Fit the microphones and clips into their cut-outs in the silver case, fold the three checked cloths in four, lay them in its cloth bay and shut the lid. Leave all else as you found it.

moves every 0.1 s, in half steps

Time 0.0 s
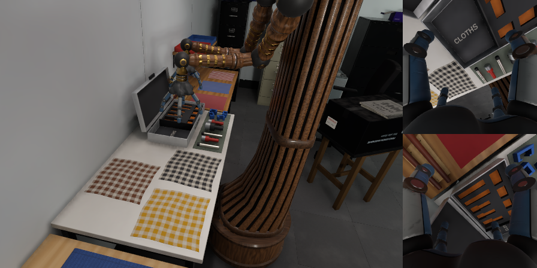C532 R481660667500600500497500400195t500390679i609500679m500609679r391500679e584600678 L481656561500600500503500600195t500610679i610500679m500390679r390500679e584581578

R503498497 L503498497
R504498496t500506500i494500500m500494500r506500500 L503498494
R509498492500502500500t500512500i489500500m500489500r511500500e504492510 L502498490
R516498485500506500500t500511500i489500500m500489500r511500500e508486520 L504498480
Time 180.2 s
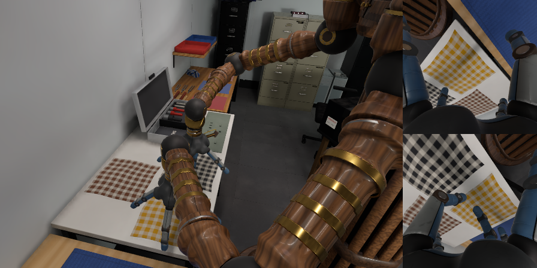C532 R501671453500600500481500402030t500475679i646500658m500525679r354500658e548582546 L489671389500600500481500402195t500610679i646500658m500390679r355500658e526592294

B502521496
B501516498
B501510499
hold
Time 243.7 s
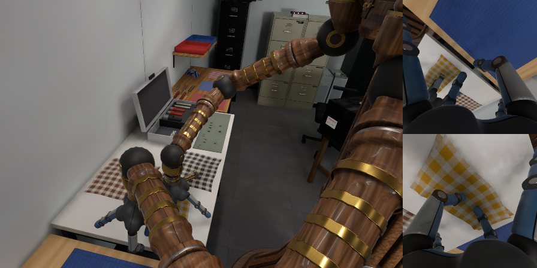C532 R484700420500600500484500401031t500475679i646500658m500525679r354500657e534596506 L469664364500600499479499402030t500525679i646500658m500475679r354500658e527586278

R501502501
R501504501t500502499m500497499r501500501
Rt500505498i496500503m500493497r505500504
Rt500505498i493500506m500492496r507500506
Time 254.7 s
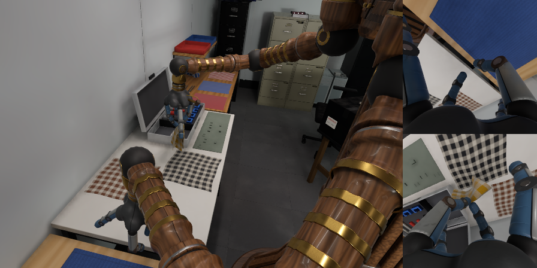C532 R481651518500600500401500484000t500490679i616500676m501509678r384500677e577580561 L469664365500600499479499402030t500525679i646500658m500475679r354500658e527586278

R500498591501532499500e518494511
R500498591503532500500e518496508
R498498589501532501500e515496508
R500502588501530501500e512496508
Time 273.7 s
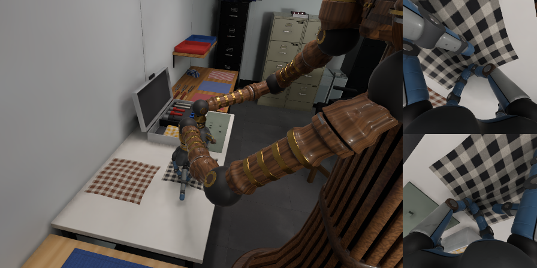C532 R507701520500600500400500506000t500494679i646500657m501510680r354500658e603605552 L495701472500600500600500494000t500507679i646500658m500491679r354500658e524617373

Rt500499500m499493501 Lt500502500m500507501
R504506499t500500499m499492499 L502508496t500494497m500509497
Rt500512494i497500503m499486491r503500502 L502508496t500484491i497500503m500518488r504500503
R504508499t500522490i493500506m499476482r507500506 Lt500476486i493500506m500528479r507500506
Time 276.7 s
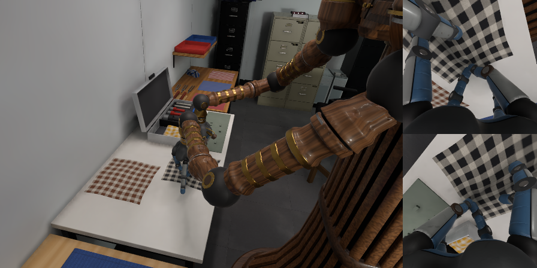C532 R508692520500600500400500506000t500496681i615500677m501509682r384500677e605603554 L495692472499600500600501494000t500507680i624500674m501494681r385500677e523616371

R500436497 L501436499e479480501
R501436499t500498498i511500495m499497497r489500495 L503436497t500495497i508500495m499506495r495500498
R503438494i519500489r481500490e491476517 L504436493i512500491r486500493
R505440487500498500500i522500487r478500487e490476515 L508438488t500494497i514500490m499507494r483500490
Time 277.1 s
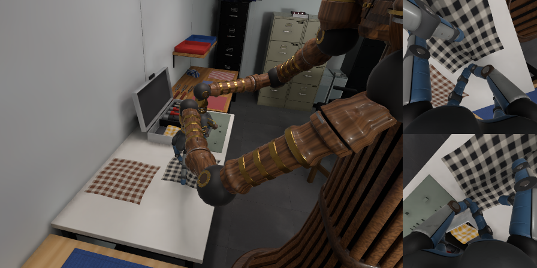C532 R508678519500600500400500507000t500494680i625500673m500510681r375500673e605598558 L495678472499600500600501494000t500507680i629500671m500492681r379500675e519614370

R508444476t500502498i517500488m499493496r484500488 L512444475499498499500t500493496i505500496m500511493r496500498
R515452464499498499500t500507496i500500499m500488493r499500499 L518452461t500496497i501500499m500508495r505500503
R519462453500496497500t500504498i495500504m500493496r503500502 L524464450499496499500t500499499i504500497m500504498r500500501
R520470446501496499500i496500503m500494497r504500503 L527474444t500499499i510500493m500504497r492500495
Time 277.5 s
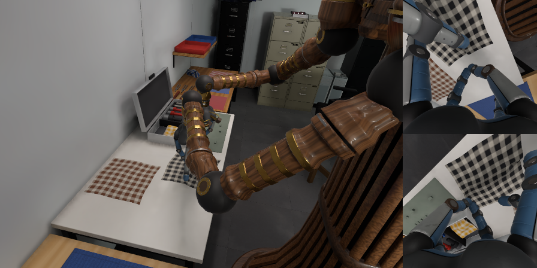C532 R510667513500600500400500504000t500493679i635500666m500508680r364500665e604596559 L498667464500600500600500496000t500507679i629500671m500491680r375500673e520615364

R523480443500496500500t500503498i501500500r501500500 L526482443499498499500i512500491m500505497r488500492e506512454
R523488443t500503498i503500498r498500499 L528490442499496499500t500498498r491500493e489498444
R523496440499496499500t500502498i504500497m500495497r497500498 L528498439499496499500t500497498m500506497r495500497e480486437
R523502440m500494496 L528504439i501500499m500506496r499500500e478480436
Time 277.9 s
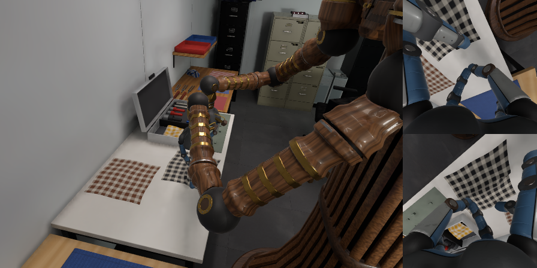C532 R515664500500600500400500502000t500493679i637500665m501509680r363500665e602599557 L504664452499600501600501498000t500507679i641500662m500491680r363500665e520616351

R520502448501498499500t500503498i501500499 L525504444499498499500i499500501r503500502e478476444
R519502455501498499500i498500501r502500501 L521504455t500497498i497500502r501500500e480478455
R514502468500498500500i496500503r503500502 L517502468497498497500r499500499e483480470
R509500481i496500503r504500503 L511502479r503500502e485484481
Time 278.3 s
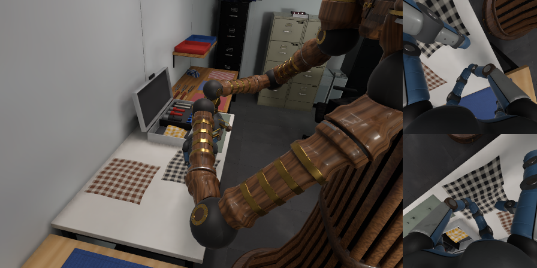C532 R519665491500600500400500500000t500493679i636500666m501508679r365500666e600601555 L508665442500600500600500499000t500507678i638500664m500491679r364500665e516612340

R505500490i497500502r503500502 L506502489i496500503e490490490
R503500494i497500502 Lt500498499i495500504
Rr502500501
Rt500503498 Li498500501m500505497
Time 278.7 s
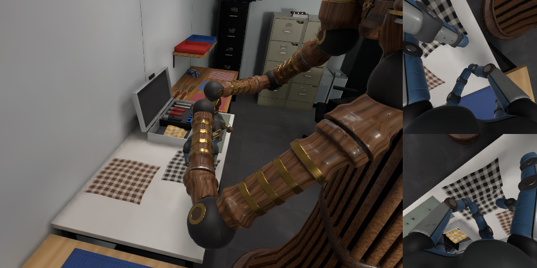C532 R519665489500600500400500500000t500493679i632500668m501508679r368500668e600602554 L509665441500600500600500500000t500507678i634500668m500491679r368500668e515611339

L502498496i500500499
Lt500498498i501500499
R500498500t500502498m499496497 L501500499t500499498i499500500
R500504506t500495500i504500497m499503499r496500497 L500504506t500506500i502500499m500497499r497500498
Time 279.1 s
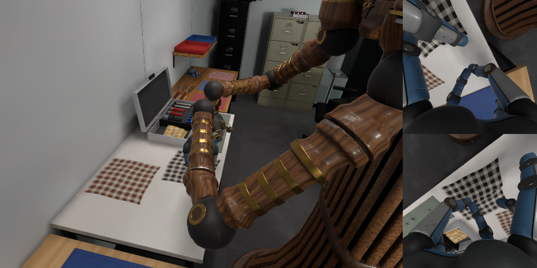C532 R519665490500600500400500500000t500492678i632500669m501508679r369500669e600602554 L509665441501600499600499500000t500508678i633500667m500491679r368500668e515611339

R497510514t500486500i510500493m500516500r490500493 L494510514t500517501i508500494m500484500r491500493
R491518525t500475501i513500490m500523500r488500491 L488518525501502501500t500525501i512500491m500477500r487500490
R487524536500502500500i510500492m500522501r490500492 L483524538i511500491m500477501r489500491
R483534546500504500500r494500495 L479532547503502500500m500486501
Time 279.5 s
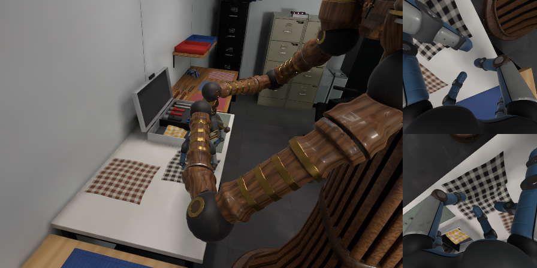C532 R517669495500600500400500501037t500470679i643500660m500527678r358500660e602601555 L506669447500600499600500499038t500531679i643500660m500473678r356500660e514611344

R481538553500504500500 L475538556503504500500t500503500e488488552
R480540557500504500500i501500499m500502500 L472540558501504501500i501500499m500499500e485486558
R480540557501504501500t500501500e503494506 L472538558501504501500t500499500e489488559
R481542556501504501500m500499500 L474540557503504503500e495490559
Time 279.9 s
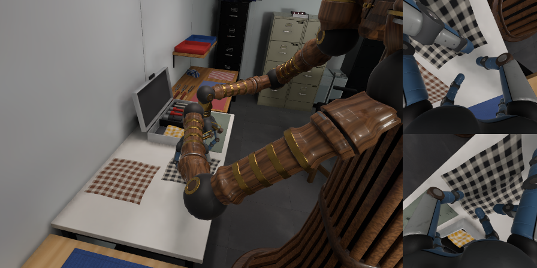C532 R512679508501600500400501504047t500467679i645500658m500533679r354500658e604600556 L500679460501600499600499496047t500533679i646500657m500467679r354500657e512608357

R481544553501504501500 L474542557504504502500e498488559
R484552545t500501500 L479550547
R489558532 L483558535t500499500m500501500
R495556515 L491560519
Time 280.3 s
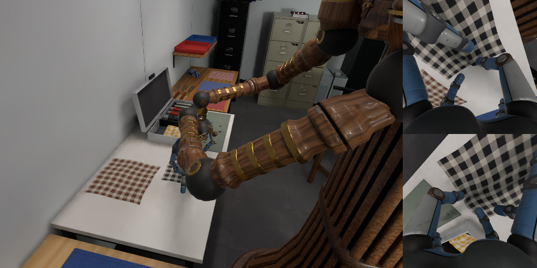C532 R508691519501600500400501505044t500468679i646500658m500532679r354500658e604602555 L495690471502600499600498494046t500532679i646500657m500467679r354500657e513607369

R498550504 L496552507
R500536500 L500538500503500503500
R503522497 L503524497e503502506
R503510497 L502510496
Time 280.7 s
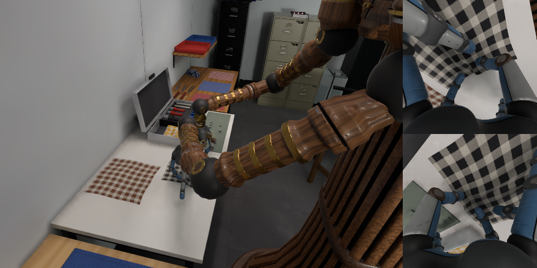C532 R508700520501600500400501505044t500468679i646500658m500532679r354500658e603605553 L495700472501600500600499494044t500532679i646500657m500468679r354500657e515609372

hold
hold
hold
R501500499 L501500499
R501502499 L501502499
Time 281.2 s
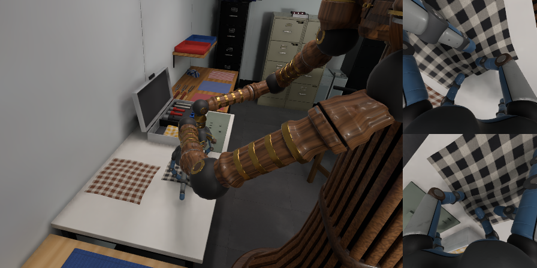C532 R508700520501600500400501505044t500468679i646500658m500532679r354500658e604605552 L494700472500600500600500494044t500532679i646500657m500468679r354500657e515609371

R502504496 L501502499
R502504496
Rt500499500 L502502496
R501504499
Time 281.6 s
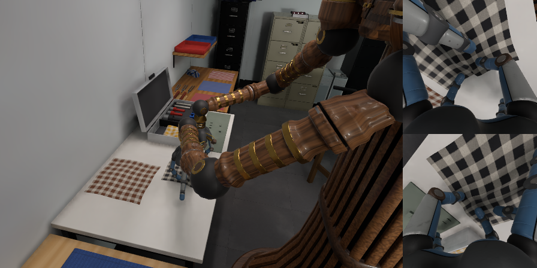C532 R508701520501600500400501505043t500469679i646500658m500532679r354500658e603605552 L495701472500600501600500494044t500532679i646500657m500468679r354500657e515609372

hold
L501502499m499500500
Rt500499501
L500502497
hold
Lt500501501
hold
Rt500498501
Rt500501501m500497500 Lt500498500m500502500
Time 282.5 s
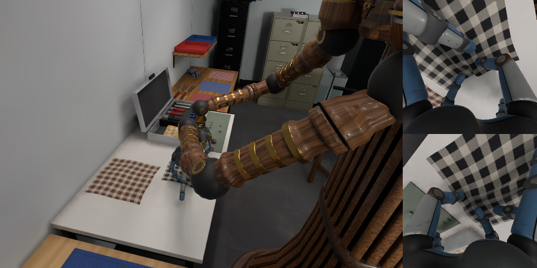C532 R508701520501600500400501505043t500469679i646500658m500532679r354500658e603605552 L495701472500600501600500494043t500531679i646500657m500468679r354500657e515609372

Rt500504500m500495500 L501504499t500495500m500504500
hold
Rt500504500m500495500 Lt500496500m500504500
Rt500504500m500495500 Lt500496501m500504501
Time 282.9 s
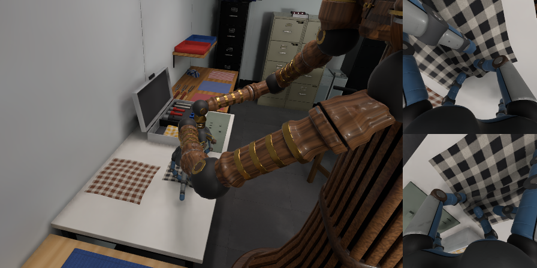C532 R508701520501600500400501505032t500474678i646500658m500526679r354500658e603605552 L495701473500600501600500494032t500525678i646500657m500473678r354500657e515609372

Rt500503501 Lm500504501
R503504497t500503501m500496500 Lt500496501m500504501
Rt500503501m500496500 L502504496t500496500m500505500
Rt500503501m500496501 Lt500495500m500505500
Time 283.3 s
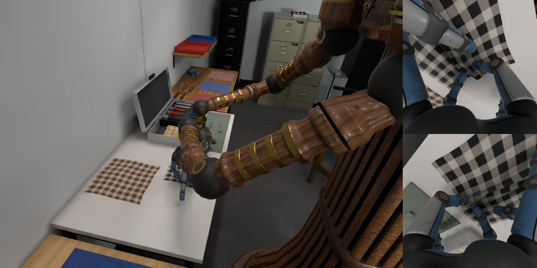C532 R508701520501600500400501505022t500480678i646500658m500521679r354500658e603605552 L495701473500600501600500494020t500519678i646500657m500479679r354500657e515609372

Rt500503501m500496501 Lt500496500m500505500
Rt500503501m500495500 Lt500496500m500504500
Rt500504501m500495500 Lt500496500m500504500
Rt500504501m500495500 Lt500496501m500504501
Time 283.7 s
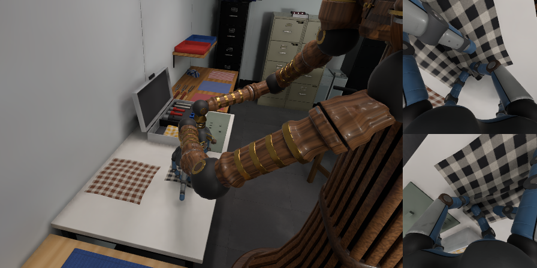C532 R508701520501600500400501505012t500485678i646500658m500516679r354500658e603605552 L495701473500600501600500494011t500514678i646500657m500484678r354500657e515609372

Rt500504501m500495500 Lt500496500m500504500
Rt500504500m500495500 Lt500496500m500504500
Rt500505500m500494500 Lt500496500m500505500
Rt500505500m500494499 Lt500496500
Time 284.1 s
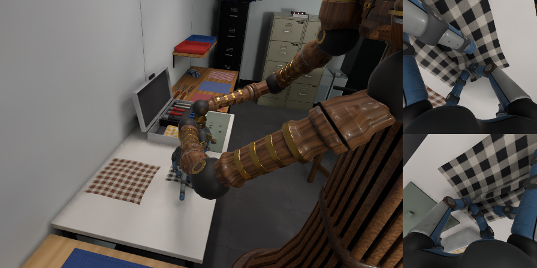C532 R508701520501600500400501505002t500490679i646500658m500512680r354500658e603605552 L494701473500600501600500494001t500509679i646500657m500488679r354500657e515609372

Rt500501500m500498499 L502506496t500496500m501500500
Rt500509495i497500502m500485492r503500503 Lt500495497i499500501m500508496r501500501
R501506499t500517489i493500506m500474483r508500506 L502506496t500487492i494500505m500519488r506500505
Rt500522485i492500506m500467477 Lt500481487i492500506m500530480r508500506
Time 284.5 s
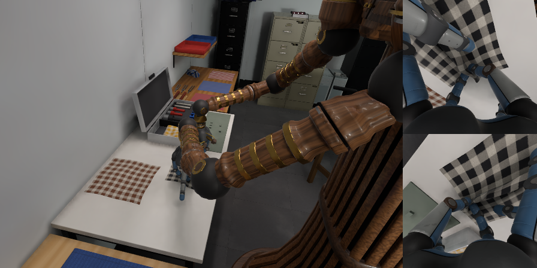C532 R508701520501600500400501505001t500491679i641500661m500511680r359500662e603605552 L494701472500600501600500494000t500508679i643500660m500489679r357500660e515609372

Rt500522486i492500506r508500506 Lt500479486i492500506m500531478r508500506
Ri492500506r508500506 L502504496i492500506m500531479r508500506
Ri492500505r508500505 Li492500506r508500506
Ri492500505r508500505 Li492500505r508500505
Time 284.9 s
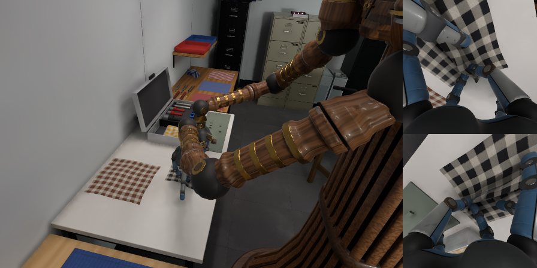C532 R508701520501600500400501505000t500491679i631500668m500511680r369500669e603605552 L494701472500600501600500494000t500508679i633500667m500489679r367500667e515609372

Ri492500505r508500505 Li492500505r508500505
Ri492500505r508500505 Li492500505r508500505
Ri491500505r509500505 Li492500504r508500505
Ri491500504r509500504 Li492500504r509500505
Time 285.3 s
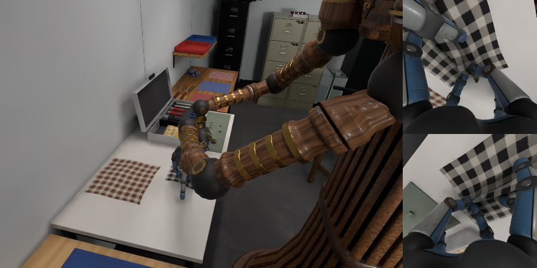C532 R508701520501600500400501505000t500491679i622500674m500511680r379500674e603605552 L494701472500600501600500494000t500508679i623500673m500489679r377500673e515609372

Ri493500504r507500503 Li493500504r509500504
Li495500503
Li495500503r504500502
hold
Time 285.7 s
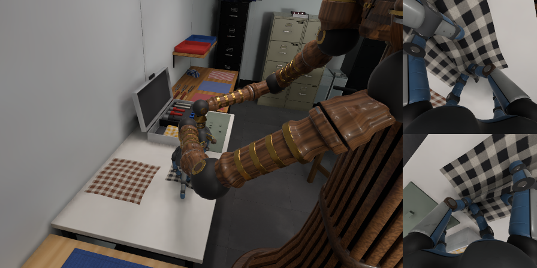C532 R508701520501600500400501505000t500491679i616500677m500511680r382500676e603605552 L494701472500600501600500494000t500508679i617500677m500489679r384500677e515609372

Ri499500500
R501506499
hold
hold
hold
R501504499
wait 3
R501500499 L502498496
R503492497 L502492496
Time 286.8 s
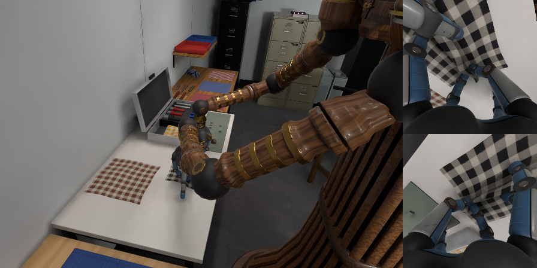C532 R508700520501600500400501505000t500491679i616500677m500511680r382500676e603605552 L495701472500600501600500494000t500508679i615500677m500489679r385500677e515609372

R503480497 L500480497
R501470499 L501468499
R501466499 L503464497
R503468497 L503466497
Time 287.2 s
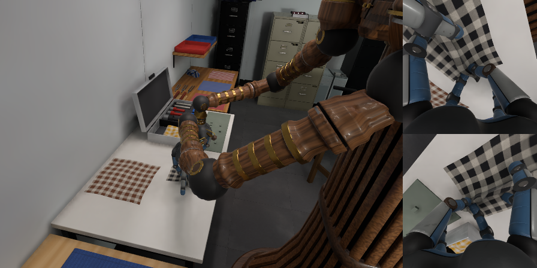C532 R508694520500600500400500505000t500491679i616500677m500511680r384500676e604604554 L495694472500600501600500494000t500508679i615500677m500489679r385500677e514608370

R503476497 L502474496
R501484499 L502484496
R501490499 L501492499
R501496499
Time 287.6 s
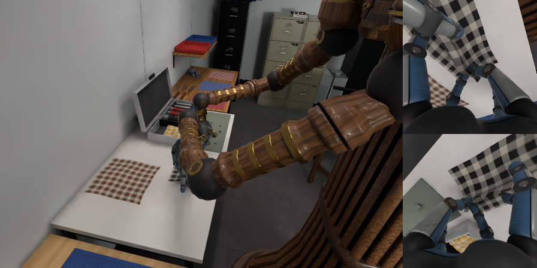C532 R508691520500600500400500505000t500491679i616500677m500511680r384500676e604603555 L495691472500600501600500494000t500508679i615500677m500489679r385500677e513608370

hold
hold
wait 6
R501490499 L502490496
R501480499 L502480496e490488501
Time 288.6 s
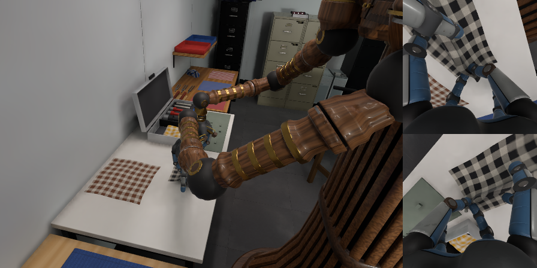C532 R508690520501600500400501505000t500491679i616500677m500511680r384500676e604602555 L495690472500600501600500494000t500508679i615500677m500489679r385500677e513608370

R501466499 L500466497
R502456496 L500454497
R502444496e494480514 L502442496
R503436494e491476517 L504434493
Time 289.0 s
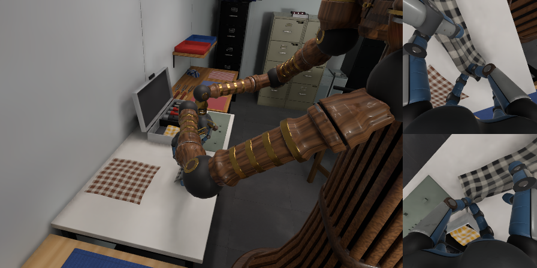C532 R508680519500600500400500505000t500491679i616500677m500511680r384500676e605599557 L495679472500600501600500494000t500508679i615500677m500489679r385500677e510605368

R508434485e491480514 L511434482
R511440471e491486508 L517440468
R514450457500498500500 L521452453500498500500
R519462447 L526466443499496499500
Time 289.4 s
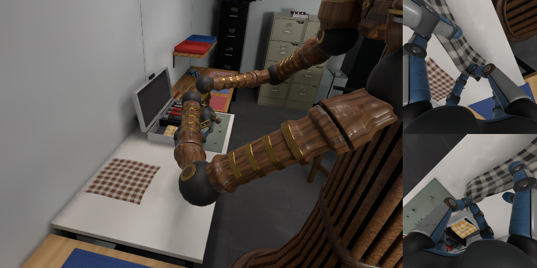C532 R510668512500600500400500505000t500491679i616500677m500511680r384500676e604596559 L498667464500600501600501495000t500508679i615500677m500489679r385500677e509604361

R521474440500496500500 L529478437499496499500e503512453
R523484437 L531486436497496500500e506512451
R525494436500496500500 L531496436497496500500e514518451
R525500439 L531502436499496499500e519520450
